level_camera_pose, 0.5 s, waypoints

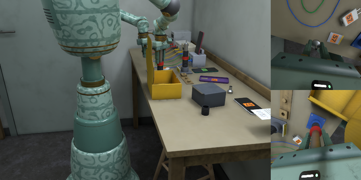R 135 412 1402, -1 100 1, -74 0 -67, 39. L 53 436 1626, 7 100 1, 23 0 -97, 28. Base. Camera 1346, -1 39 92, 100 3 0
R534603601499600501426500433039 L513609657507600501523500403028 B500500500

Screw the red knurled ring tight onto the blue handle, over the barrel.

R534603601499600501425500433059 L513609656507600502523500403018
